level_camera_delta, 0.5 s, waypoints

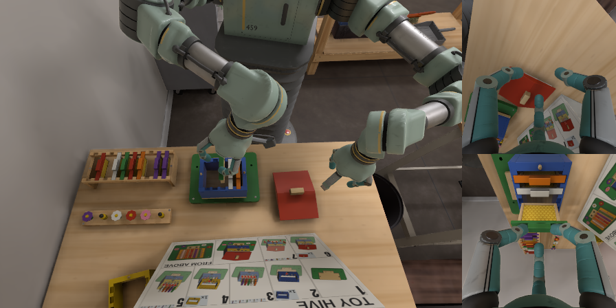R -51 513 252, -37 93 -1, -45 -19 -87, 37, tips 0 -28 147, 25 15 147, -19 11 145. L 280 601 230, -1 100 0, 90 0 -44, 59, tips 0 38 146, 33 -19 147, -33 -19 147. Base. Camera 705, -3 89 46, 100 3 0

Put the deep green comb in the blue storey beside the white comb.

R499526499499499501485t500504499i495494498m500500500 L500500500500500500501t500500500i500500500m500500500 B500500500
